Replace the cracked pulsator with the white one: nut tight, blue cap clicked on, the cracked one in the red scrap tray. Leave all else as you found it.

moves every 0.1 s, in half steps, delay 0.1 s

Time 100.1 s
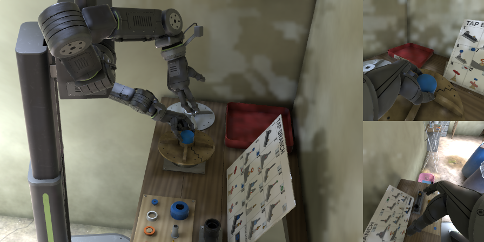C536 R524696544560577520480539410080t513490604i520587605m505588605r492534556l482532550e447637510 L523795627548567443424499435027t513487604i513433604m505462553r492466549l482466544e423768681

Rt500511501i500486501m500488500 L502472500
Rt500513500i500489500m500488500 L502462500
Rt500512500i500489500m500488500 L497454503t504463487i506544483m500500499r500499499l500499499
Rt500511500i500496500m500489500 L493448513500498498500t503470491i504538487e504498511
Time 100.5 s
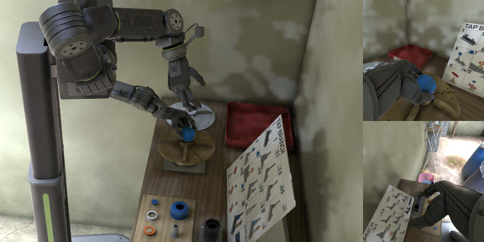C536 R524696544560577520480539410053t513506604i520570606m505573605r492534556l482532550e447637510 L524790627548567443424499435026t512486604i513433604m505462552r492465547l482465543e423768681

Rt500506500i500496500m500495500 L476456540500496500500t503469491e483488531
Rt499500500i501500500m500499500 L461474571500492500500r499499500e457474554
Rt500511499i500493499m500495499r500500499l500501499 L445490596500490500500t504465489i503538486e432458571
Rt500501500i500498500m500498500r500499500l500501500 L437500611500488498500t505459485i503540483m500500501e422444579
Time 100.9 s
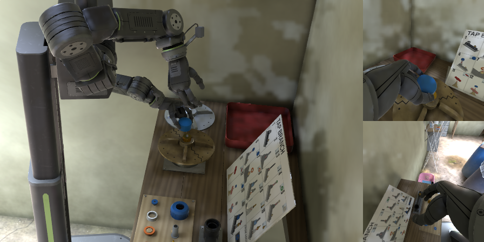C536 R524696544560577520480539410042t512512605i520566605m505567605r492534555l482533550e448637510 L519785636550567445426499432027t512489605i515435605m505462552r491464547l482465542e418765688

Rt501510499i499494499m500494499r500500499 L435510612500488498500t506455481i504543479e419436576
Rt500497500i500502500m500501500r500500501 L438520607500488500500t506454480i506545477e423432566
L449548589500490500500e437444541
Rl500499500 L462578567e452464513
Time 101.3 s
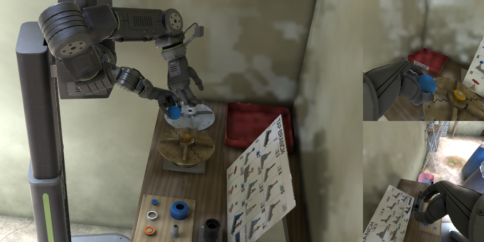C536 R524696544560577520480539410036t513515604i520564605m505565605r492534556l482533550e447637510 L509788654553567448431500428027t512487604i513434605m505462553r491464547l481465542e405754699

L473604547e466488486
L480616534e479504466
Rr500500499 L484608525e487514458
L488592518e493516457
